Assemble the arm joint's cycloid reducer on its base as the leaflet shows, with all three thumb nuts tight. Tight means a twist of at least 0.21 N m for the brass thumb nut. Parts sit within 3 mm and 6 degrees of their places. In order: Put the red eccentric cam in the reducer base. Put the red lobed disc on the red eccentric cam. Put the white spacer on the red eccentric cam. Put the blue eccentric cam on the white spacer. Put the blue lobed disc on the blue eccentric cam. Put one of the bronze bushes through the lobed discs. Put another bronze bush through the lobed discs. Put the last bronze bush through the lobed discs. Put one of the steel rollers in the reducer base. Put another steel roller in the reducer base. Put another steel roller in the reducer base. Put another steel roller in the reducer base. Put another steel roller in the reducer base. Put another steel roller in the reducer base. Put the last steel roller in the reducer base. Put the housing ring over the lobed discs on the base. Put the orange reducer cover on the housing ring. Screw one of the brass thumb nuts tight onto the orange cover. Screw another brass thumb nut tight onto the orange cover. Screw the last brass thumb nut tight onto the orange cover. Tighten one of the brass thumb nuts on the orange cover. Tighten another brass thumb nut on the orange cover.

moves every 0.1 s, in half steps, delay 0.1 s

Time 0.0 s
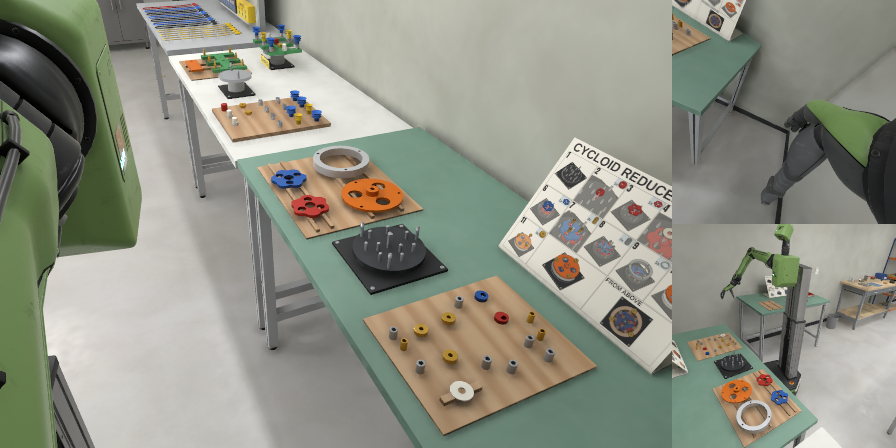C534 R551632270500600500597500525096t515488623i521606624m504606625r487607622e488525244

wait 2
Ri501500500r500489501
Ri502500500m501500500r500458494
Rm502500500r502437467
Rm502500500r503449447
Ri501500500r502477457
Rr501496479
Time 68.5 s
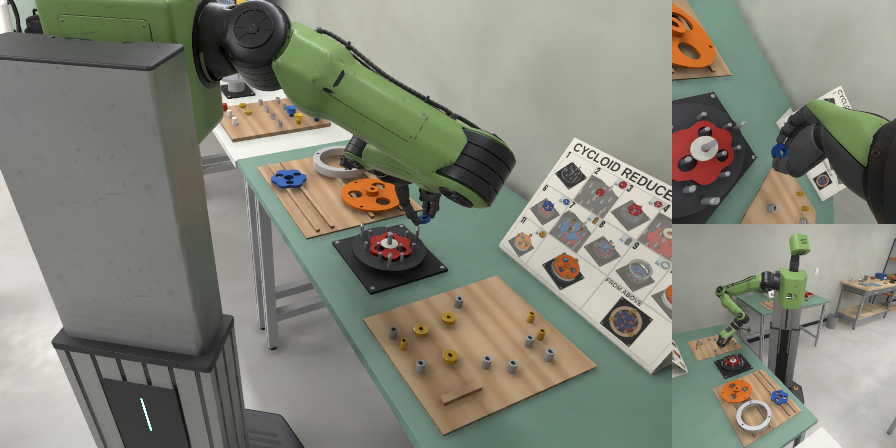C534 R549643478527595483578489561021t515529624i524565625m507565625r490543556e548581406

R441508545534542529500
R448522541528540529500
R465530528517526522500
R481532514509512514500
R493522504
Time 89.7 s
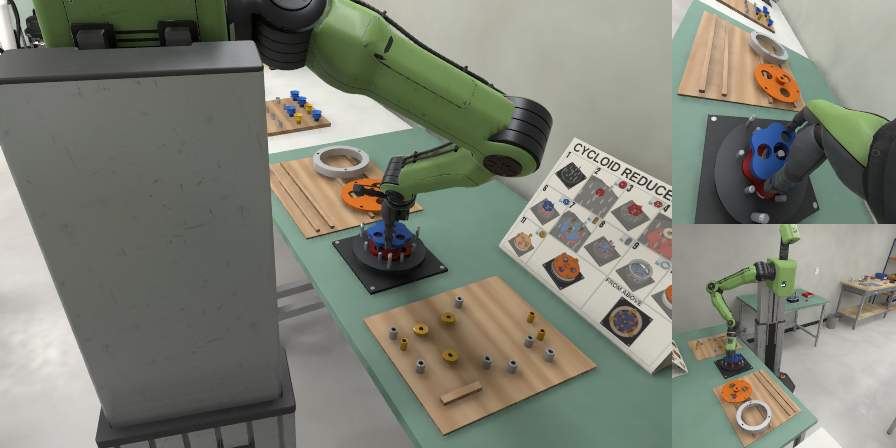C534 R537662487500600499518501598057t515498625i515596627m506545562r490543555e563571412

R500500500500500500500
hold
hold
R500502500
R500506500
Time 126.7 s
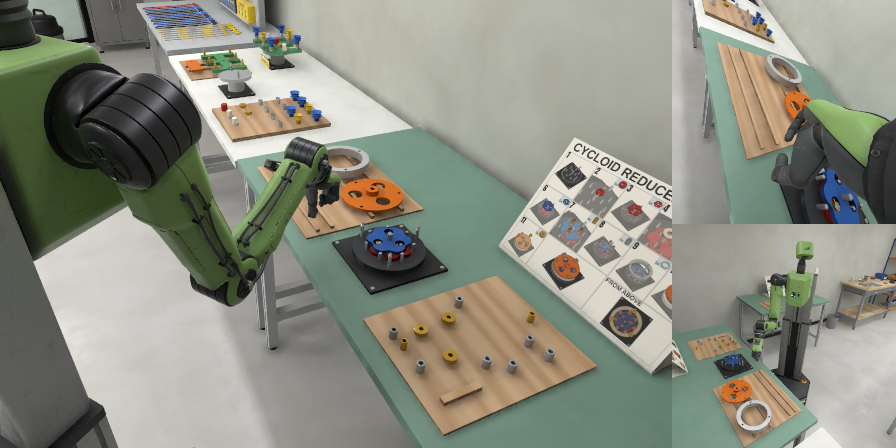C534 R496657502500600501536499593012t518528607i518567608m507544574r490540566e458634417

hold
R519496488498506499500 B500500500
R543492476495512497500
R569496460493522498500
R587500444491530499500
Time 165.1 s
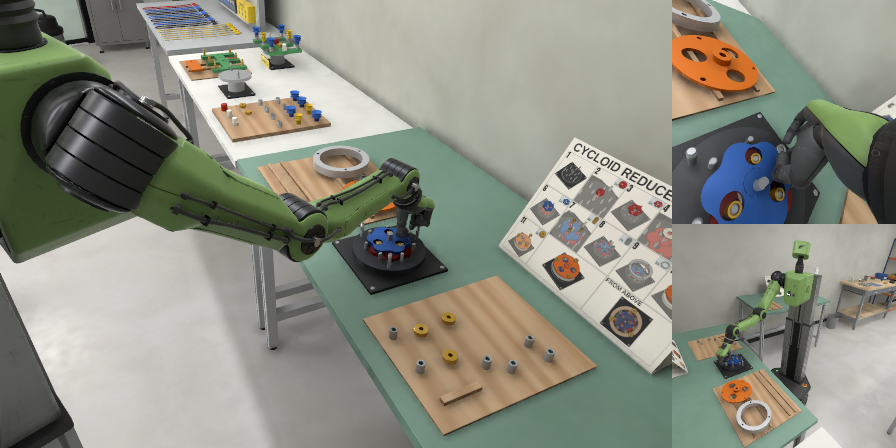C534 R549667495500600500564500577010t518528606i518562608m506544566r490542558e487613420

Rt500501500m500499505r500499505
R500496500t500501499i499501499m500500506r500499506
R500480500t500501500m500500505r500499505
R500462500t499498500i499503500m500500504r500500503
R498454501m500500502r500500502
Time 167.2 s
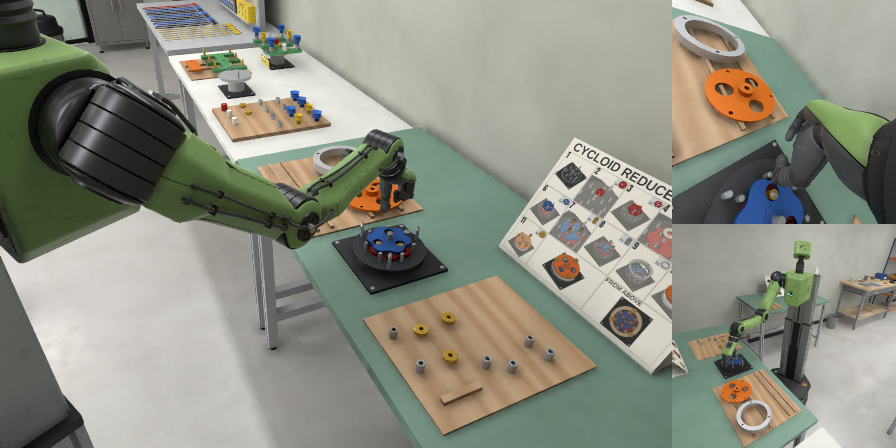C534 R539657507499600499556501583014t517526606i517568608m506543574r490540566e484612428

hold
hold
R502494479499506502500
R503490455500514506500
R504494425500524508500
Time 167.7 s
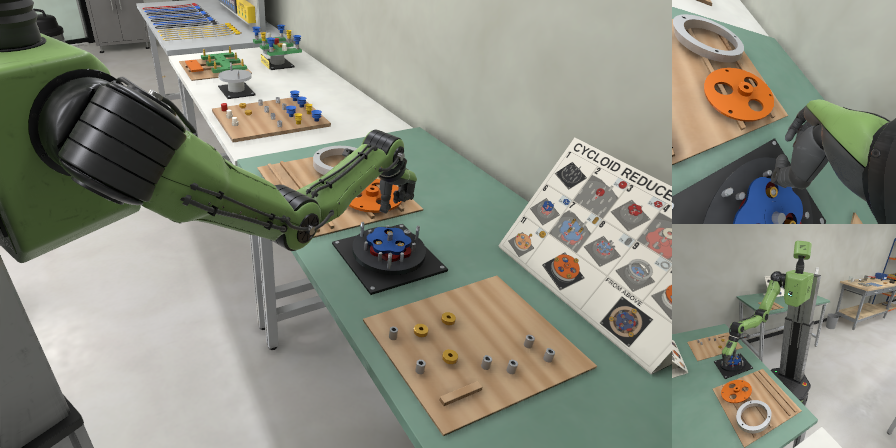C534 R539656504498600499559502581014t517526606i517568608m506543574r490540566e484615425

R507500400500530508500
R507506387500534506500
R506508385501536504500
R506510383502536501500
R505512381502536499500
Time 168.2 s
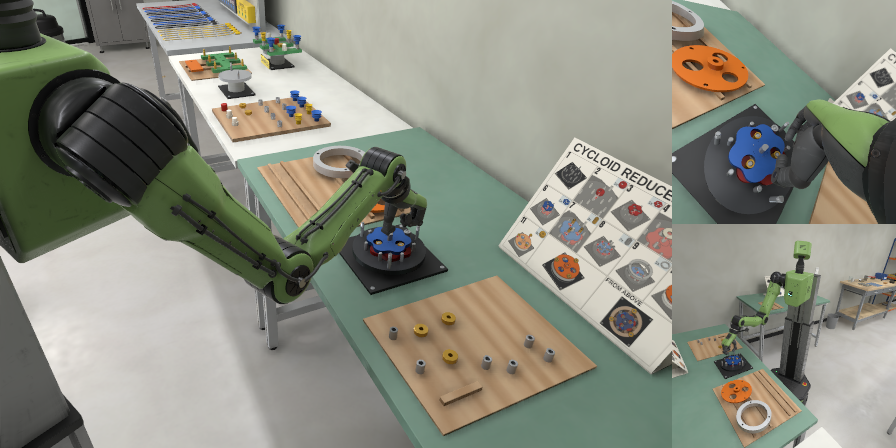C534 R541657476493600502580504560014t517526606i517568608m506543574r490540566e481630402

R505512381502536499500
R506514383501534498500
R506514383501532496500
R506514383499530496500
R506514385496530495500
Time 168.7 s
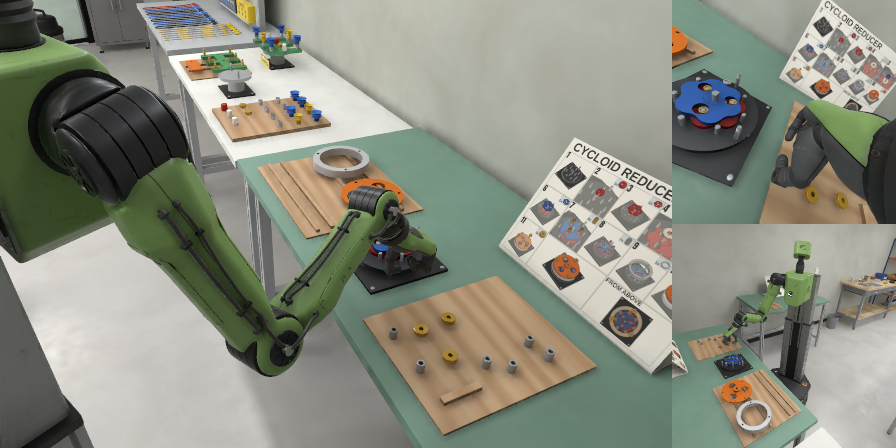C534 R542661444497600506595501531014t517526606i517568608m506543574r490540566e479635372

R505516386494530495500
R505518386493528496500
R506518389493528496500
R506520396493526496500
R505520406493524496500
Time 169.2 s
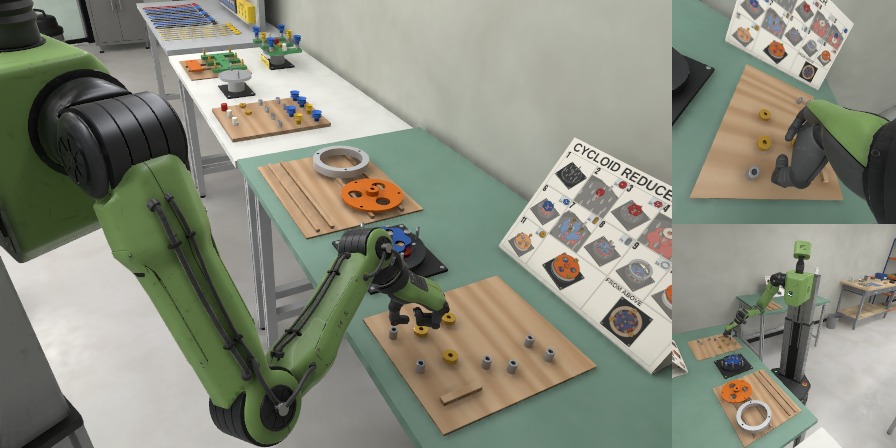C534 R543665413502600502600498504014t517526606i517568608m506543574r490540566e481628344

R504518430493518498500
R504516457496510499500
R502510480
R500502494498502501500
hold
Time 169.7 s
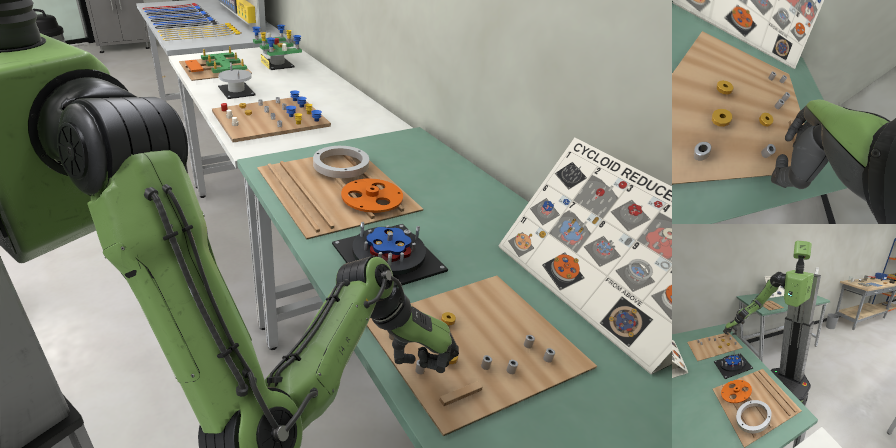C534 R544669399503600498600497493014t517526606i517568608m506543574r490540566e481623336

hold
hold
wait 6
R502510512502498501500
R502520520505498503500
R501526516503498503500
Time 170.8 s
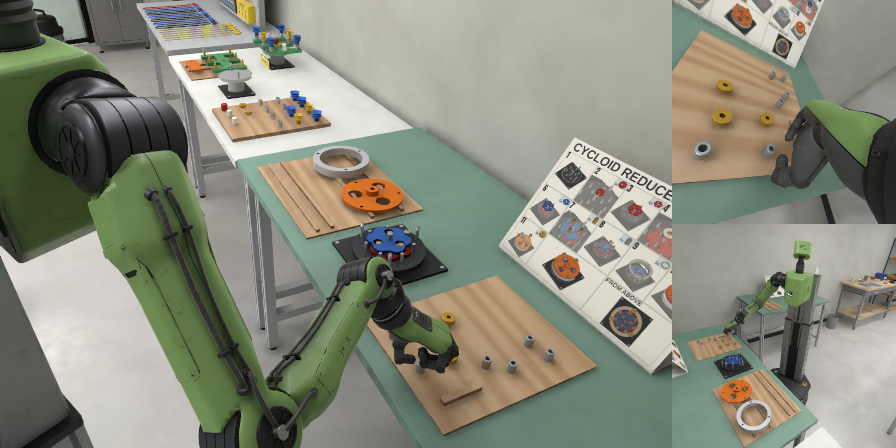C534 R544671400502600499600498493014t517526606i517568608m506543574r490540566e481625338

R500528508501498504500t501504500i501495500
R501518502t501505500
Ri500495500
Ri500495500
Ri501495500
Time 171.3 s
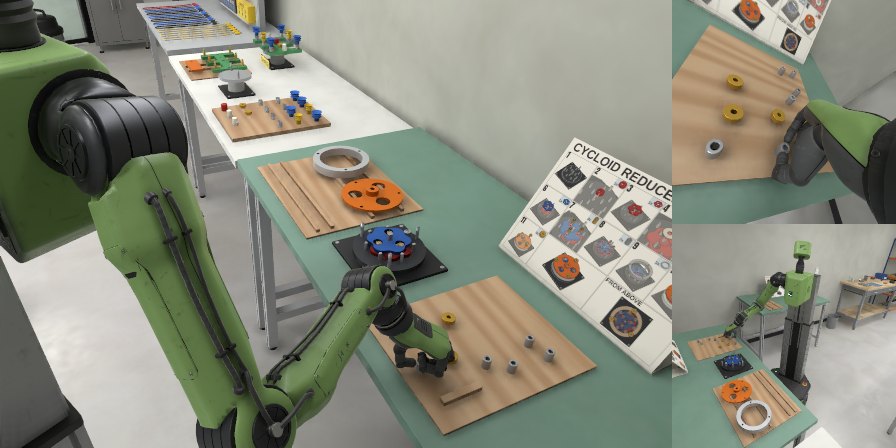C534 R544676402500600500600500494007t518531606i518563608m506543574r490540566e479626340

Rt500501500i501494500
Rt499499500i500499499
Rt500501499i500498498m500500499r500500499
Rt500503498i500497498m500500497r500500497
hold
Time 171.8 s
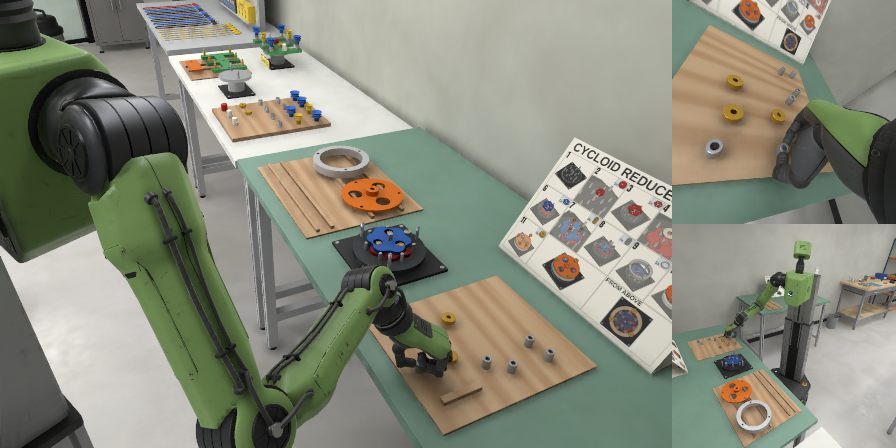C534 R544675402500600500600500494005t518531606i518559608m506543574r490540565e479626340

R500498500t500504499i500496499m500500497r500500497
R498484501t500503499i501495498m500500497r500500497
R499470504499500496500t500503499m500500497
R500462515501498496500m500500497r500500497
R503464529501494498500
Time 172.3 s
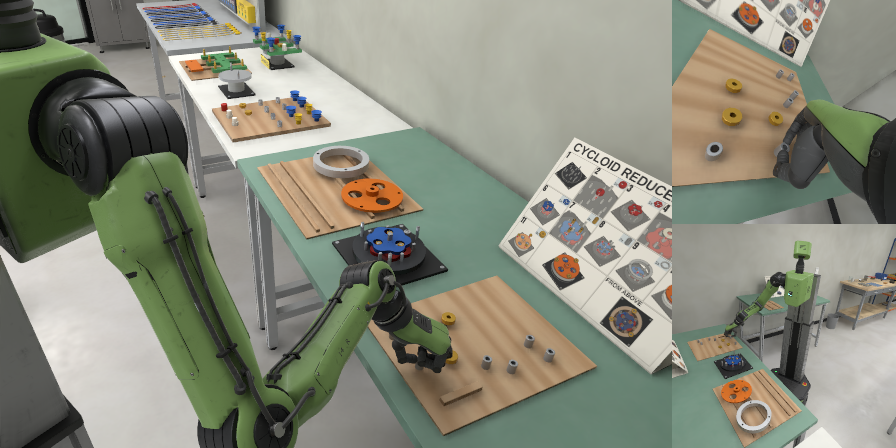C534 R544671402502600499600498494003t518533606i518559608m507544569r490540560e481625339

R504470560502486499500m500500497r500501498
R507476592504476501500
R511482610505472503500
R510486614503470503500m500501498r500501499
R508488615503470503500
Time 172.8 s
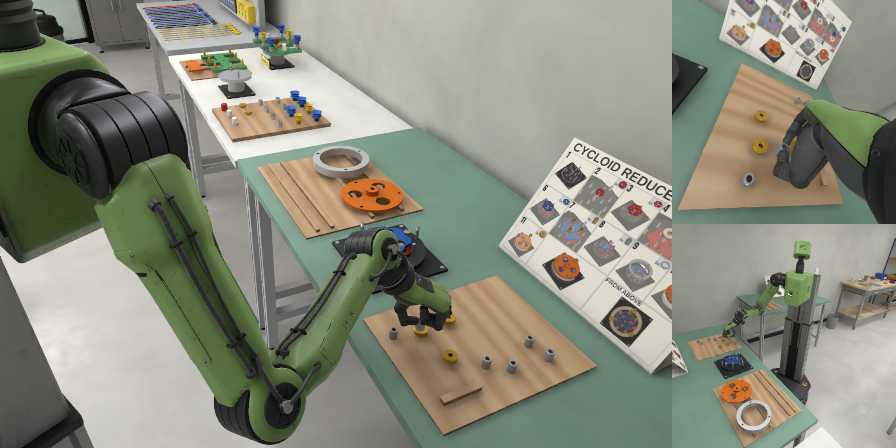C534 R546664424501600503599499513003t518533606i518559608m507544566r490541558e482633361

R508490615503470503500
R509490617501468502500
R511492616500466500500
R509494617498466501500
R508496615498466499500
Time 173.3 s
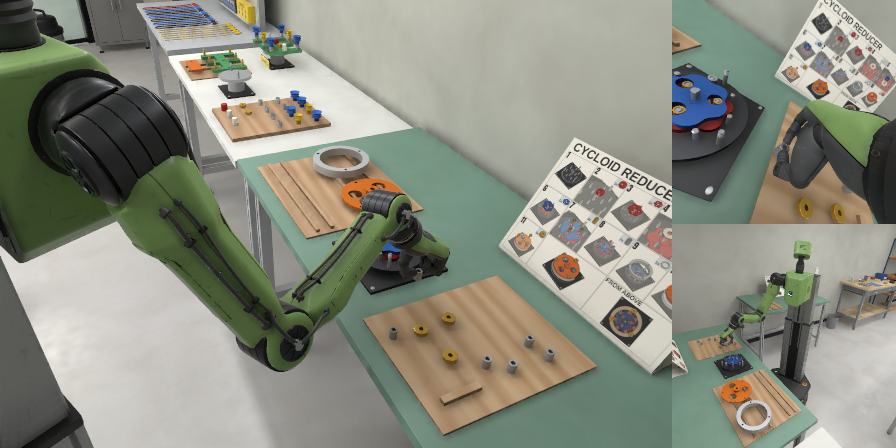C534 R549662456498600503590501543003t518533606i518559608m507545564r490542557e484631391

R508498608499468496500
R507502596499472496500
R503506572499478496500
R501510546499486496500
R500508519499494498500
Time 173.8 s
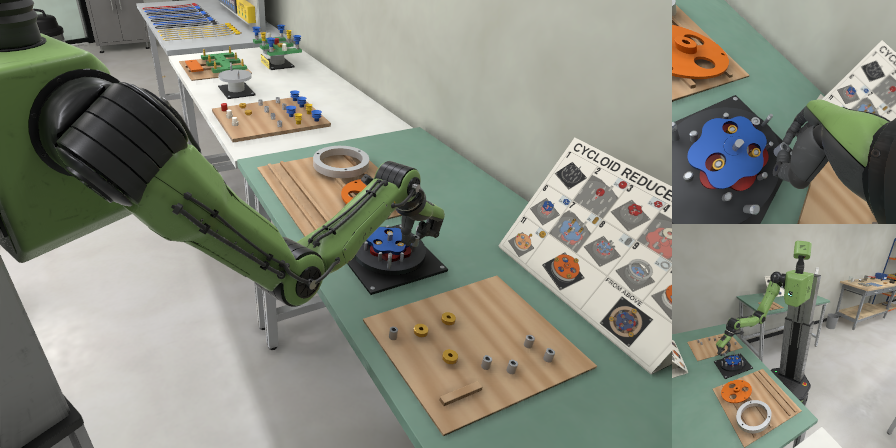C534 R551662481499600500576501565003t518533606i518559608m507545564r490542557e487623410

R499502504
R500502500502500499500
hold
hold
hold
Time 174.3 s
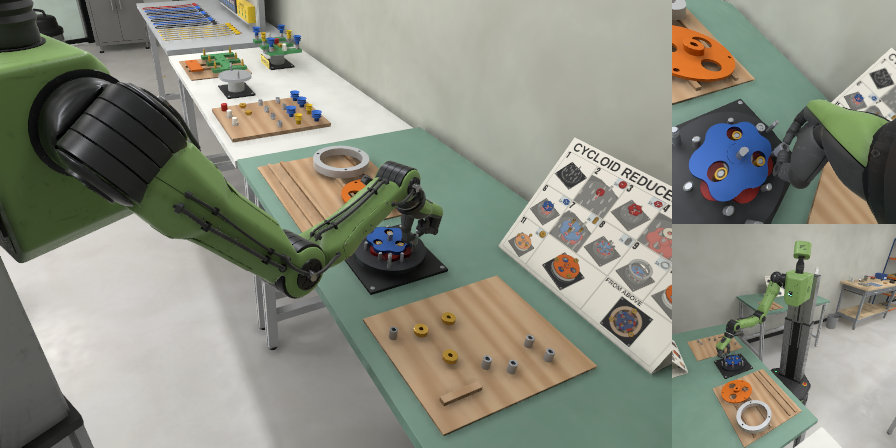C534 R551663483500600500575500566003t518533606i518559608m507545564r490542557e486623410

hold
R501504502
R501508504
R501512502
R500514500
hold
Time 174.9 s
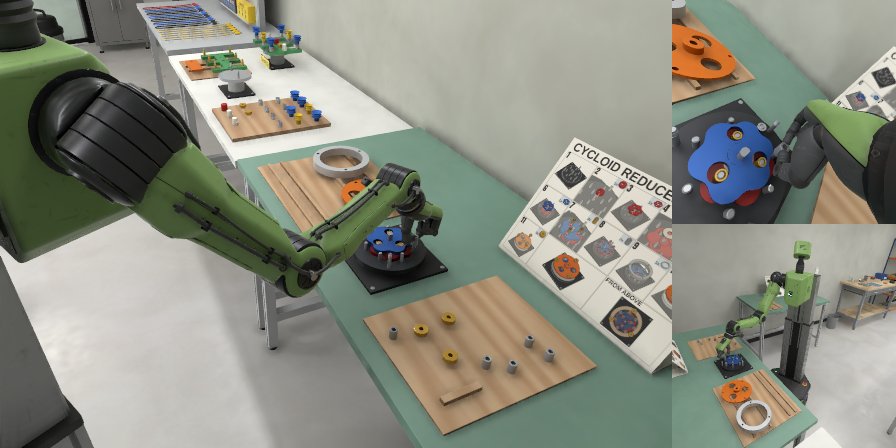C534 R551665483500600500575500566003t518533606i518559608m507545564r490542557e486623411

hold
hold
hold
hold
R500504500
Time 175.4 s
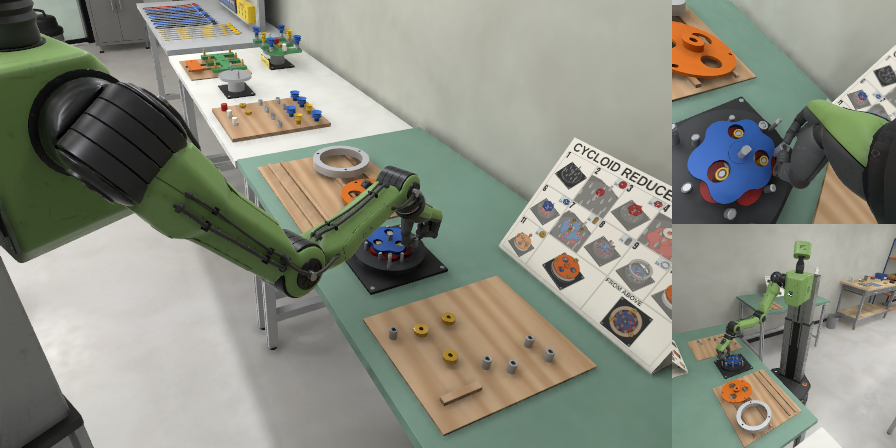C534 R551666483500600500575500566003t518533606i518559608m507545564r490542557e486623410

R500508500t500502499i500496498
R500506500t500501500i500499500
Rt500499500i500501500
R498500501t500497500i500502500
Rt500496501i500503499
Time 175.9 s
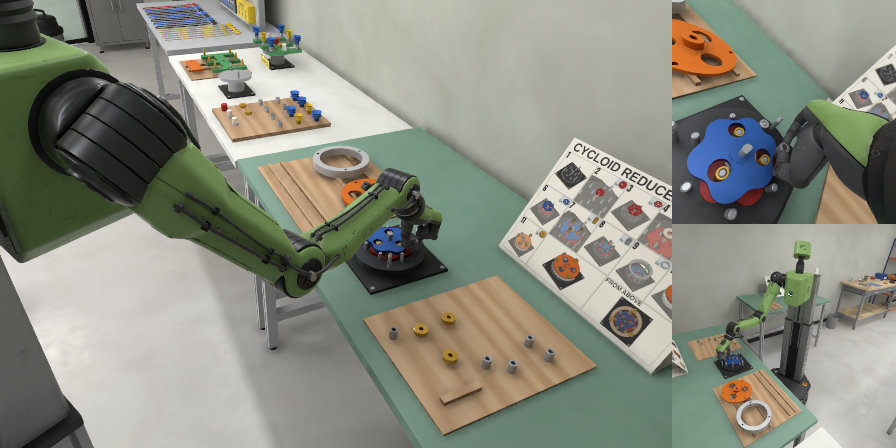C534 R551667483500600500575500566005t518532607i518560609m507545564r490542557e486623410

R500500500t500496500i500504499
Rt500498500i500504500m500500501
Rm500499505r500499504
R500496500m500499507r500499505
R500482500t499501500m500499507r500498506
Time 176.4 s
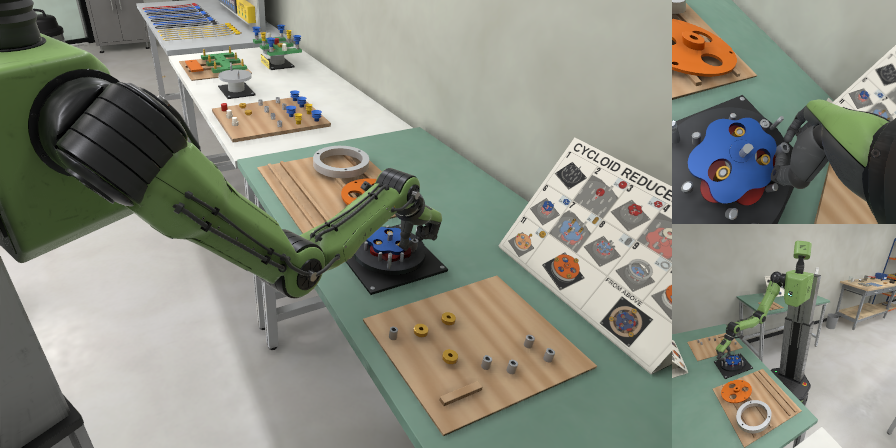C534 R551667483500600500575500566011t518528607i518565608m507544567r490541559e486623410

R503466495m500500505r500499505
R514464477498508501500
R530472455497516503500t500498500i499503500m500500502r500500502
R548486431495524504500
R560498415495530504500
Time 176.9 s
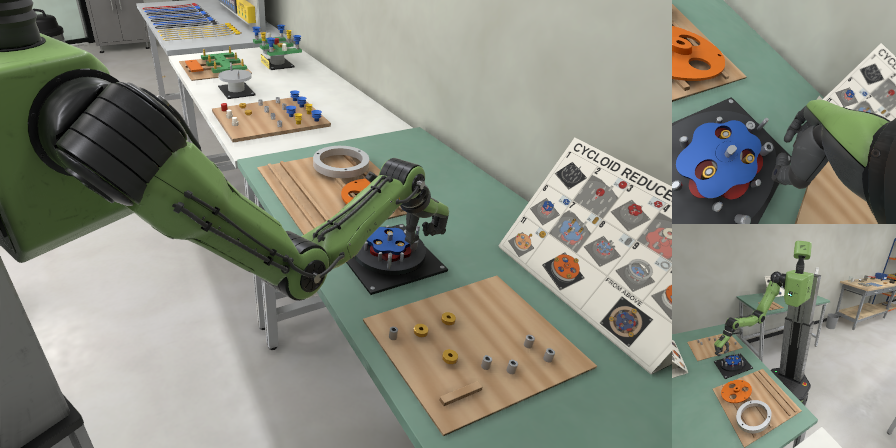C534 R556659476499600499580501560012t517528607i518566608m507543574r490540566e491623406

R564504407494534502500
R565506407494534502500
R565508407494536502500
R564510407496536499500
R565510405498534499500
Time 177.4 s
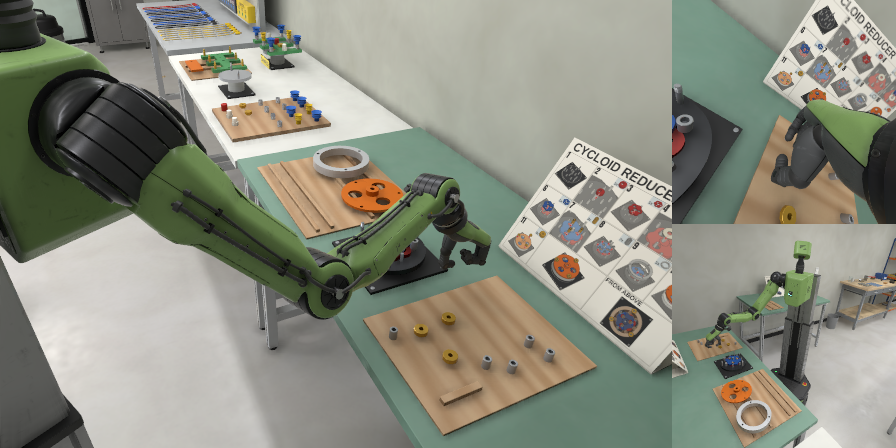C534 R573661451496600495595506530013t517527607i517568608m507543574r490540566e500620393

R565512405498534499500
R563514405499534498500
R561514406501534496500
R556516411501530496500
R549518422503526495500
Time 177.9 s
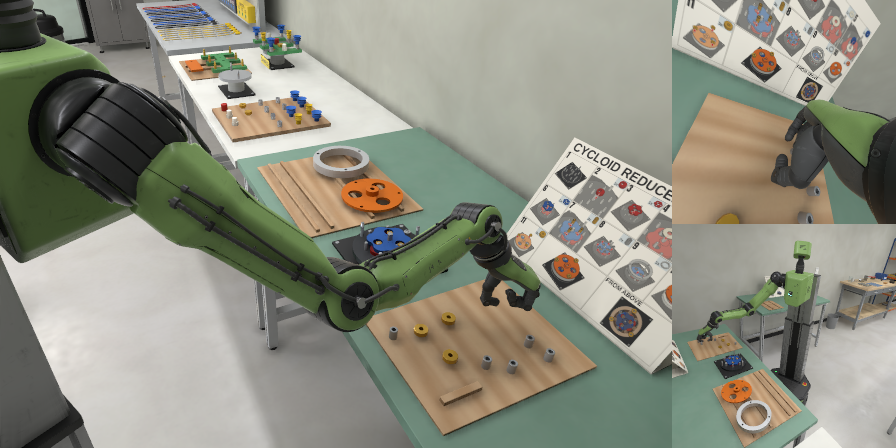C534 R590665425496600495600504498013t517527607i517568608m507543574r490540566e508615384

R537516443503518495500
R522514462503510495500
R509508481
hold
hold
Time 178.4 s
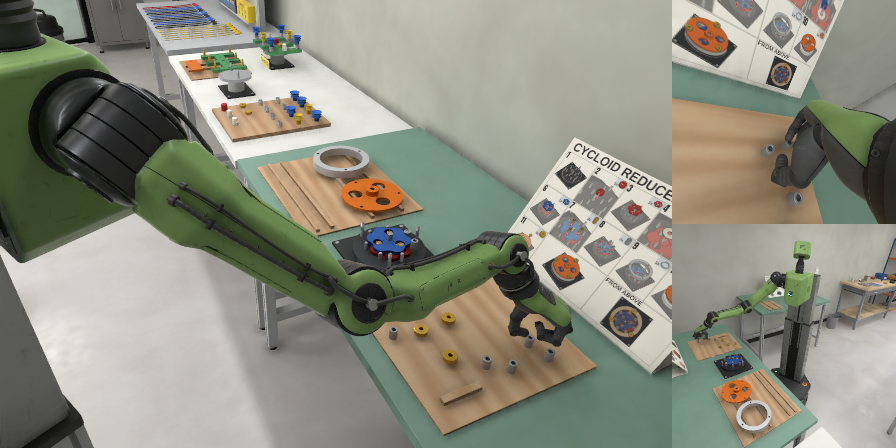C534 R598669414499600498599501486013t517527607i517568608m507543574r490540566e510614381

R500500500500500500500
R500500500
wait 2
R500504508500496500500
R501510516502494499500
R500516519504494499500
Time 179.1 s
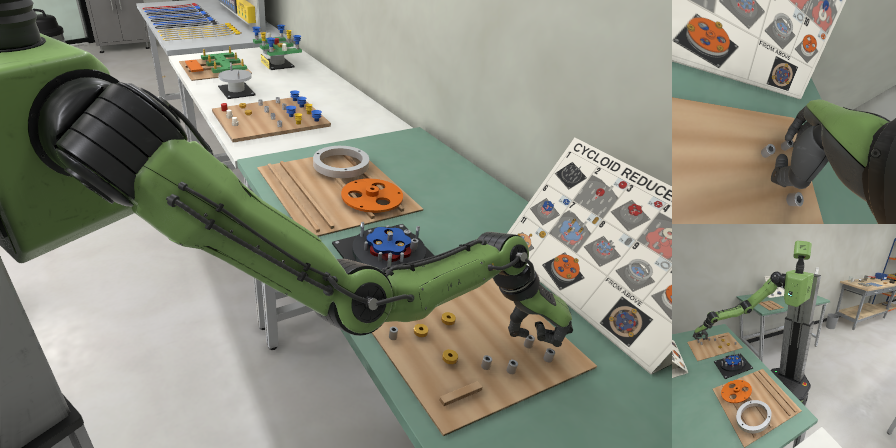C534 R598670416499600498599501488013t517527607i517568608m507543574r490540566e510613382

R500520515502494499500
R500522508502496499500
R499520504502498499500t500504500i501495500
R498512501t500505500i501494500
hold
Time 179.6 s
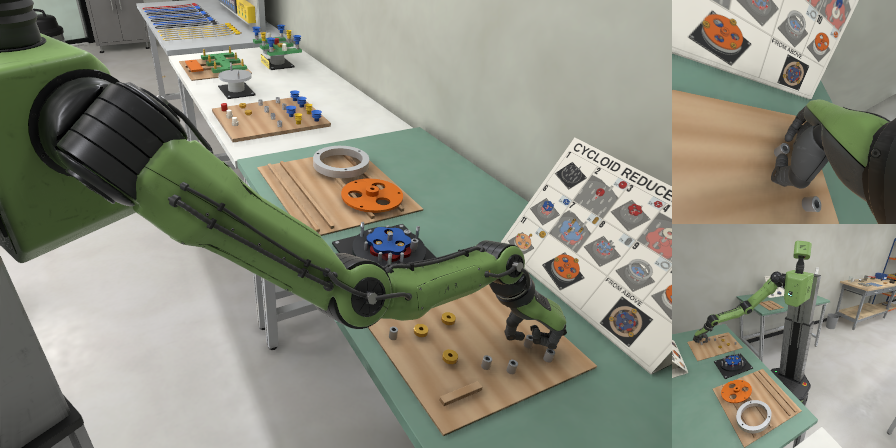C534 R598676418499600500600501491009t517530607i518564608m507543574r490540566e510613384

R500500500i500494500
Ri500494500
Rt500501500i501494500
Rt500499499i500499499
Rt501502498i501498497m500500498r500500498
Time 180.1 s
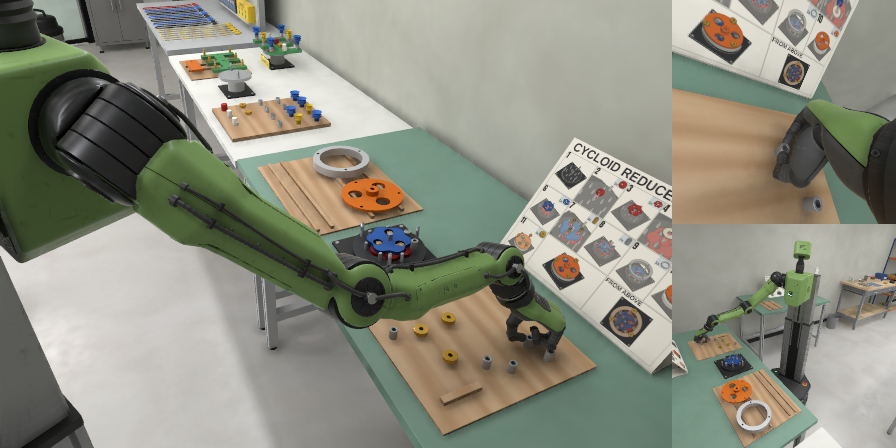C534 R598676418500600500600500491004t517531607i518558609m507543574r490540566e510613384

Ri501497497m500500497r500500497
Rt501504498i501496498m500500497
R500496500m500500497r500500497
R500484500t499503499m500500497r500500497
R501470502498502501500i500495498m500500497
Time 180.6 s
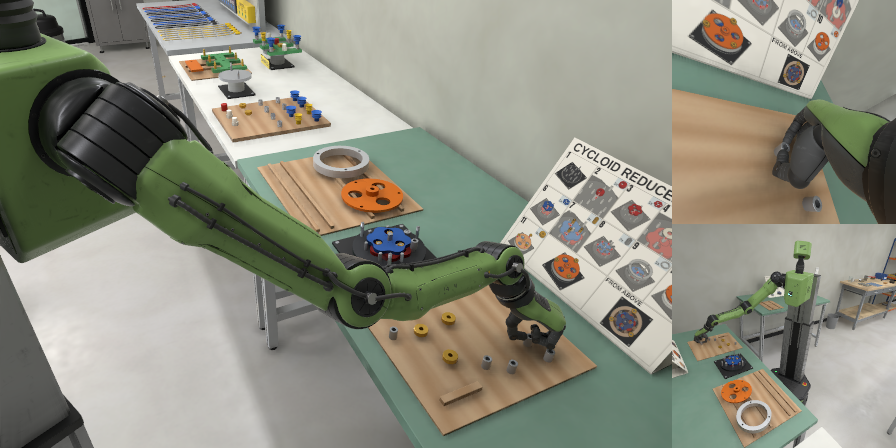C534 R598674418500600500600500491003t519533606i519559608m507543570r490540561e510613384

R494462508t499502499m500500497r500500497
R487458519497498503500
R467462544494488506500m500500497r500501498
R449466572494478508500
R439474586496470507500
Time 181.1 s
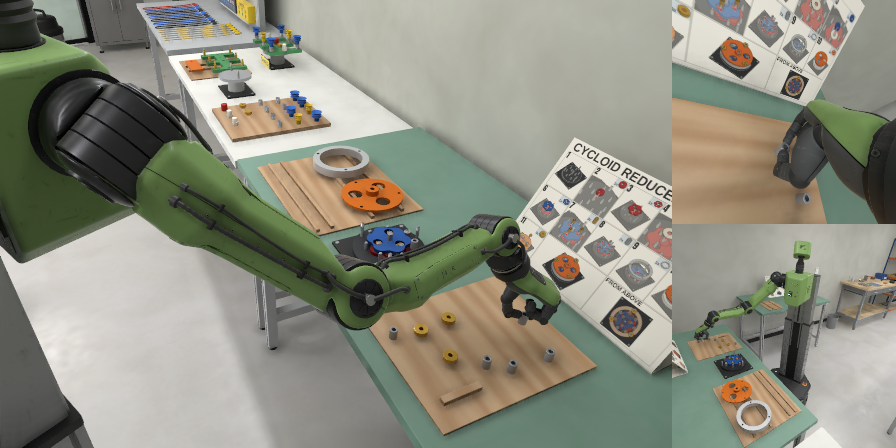C534 R591664427496600496600504499003t518533606i518559608m507543565r490541558e508615386

R434480591496468507500m500501499r500501499
R433484594498466507500
R435486595501466504500
R433490596501464504500
R431490595503464503500
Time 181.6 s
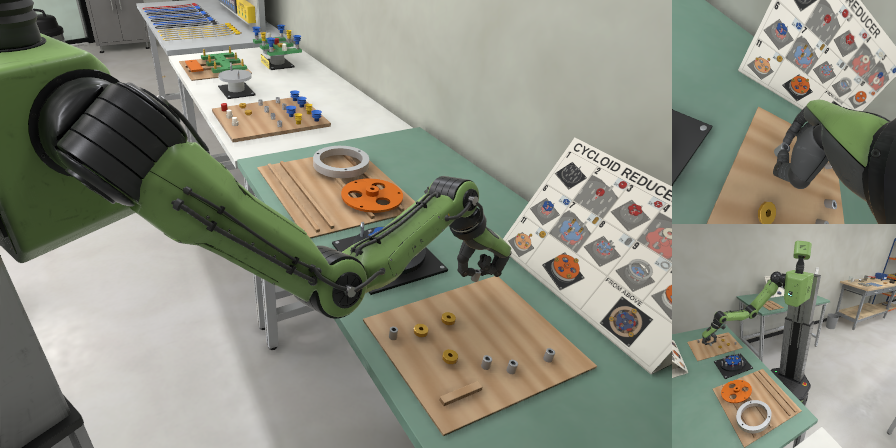C534 R573659452494600492595509531003t518533606i518559608m507544564r490542557e500619397

R431492595504464501500
R431494595504464501500
R431496595504466501500
R431500595506466500500
R431504595506466498500
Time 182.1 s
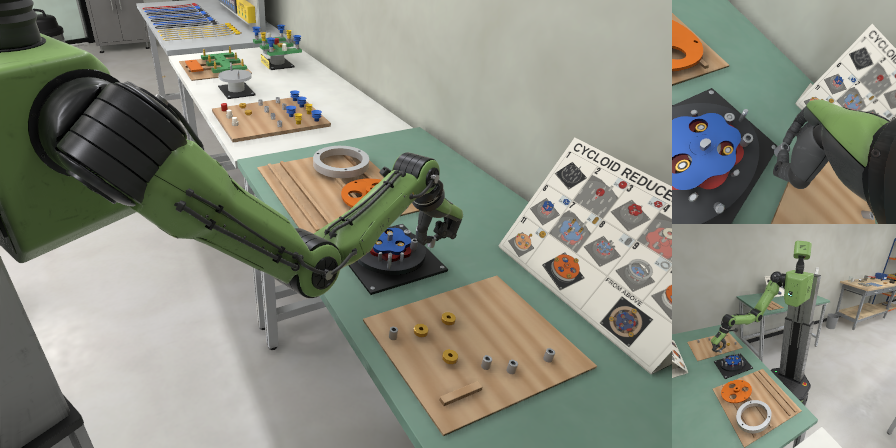C534 R555658478496600495579507561003t518533606i518559608m507544564r490542557e491621410

R432504592506466498500
R434508585508470498500
R441514575507474496500
R458520553505482496500
R475520533504490499500
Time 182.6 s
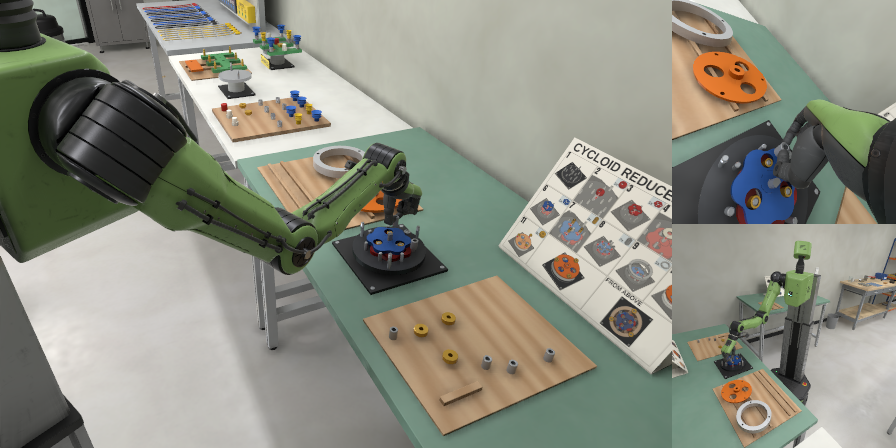C534 R539661499500600499560501580003t518533606i518559608m507544564r490542557e482619421

R486514517502496499500
hold
hold
hold
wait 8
R502504499
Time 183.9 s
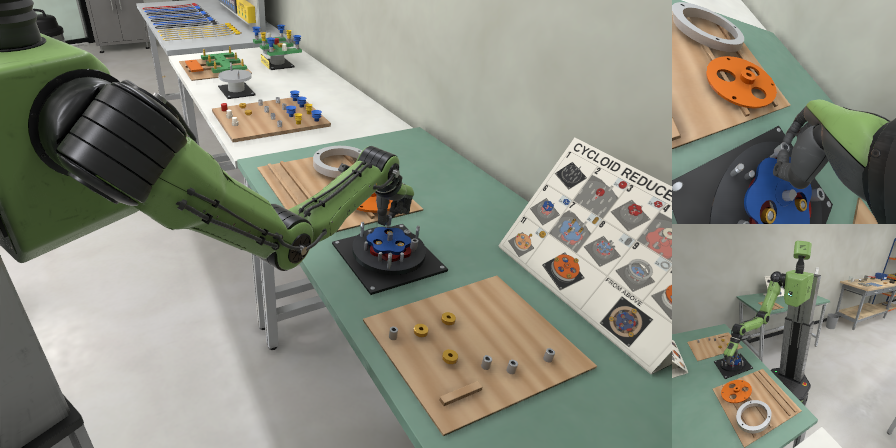C534 R538663501500600500559500581003t518533606i518559608m507544564r490542557e481619422

R501510498
R501512498
R499512498
R499508498
hold
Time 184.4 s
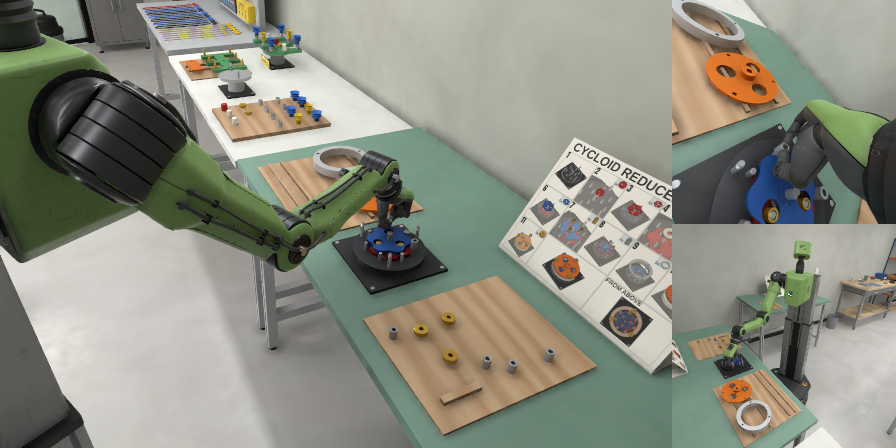C534 R538666501500600500559500581003t518533606i518559608m507544564r490542557e481619422

hold
hold
hold
R498504501
R498508501t500501500i501496498
Rt500501500i500498499
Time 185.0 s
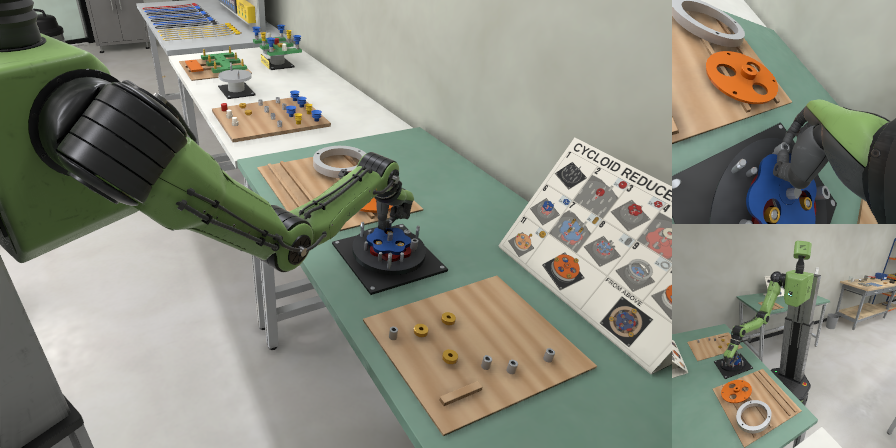C534 R538667501500600500559500581003t518533606i518559608m507544564r490542557e481619422

Rt500499500i500501500
Rt500498500i500502500
Rt500496500i500503500
Rt500495501i500504500
R500500500t500498500i499505500m500500502r500499502
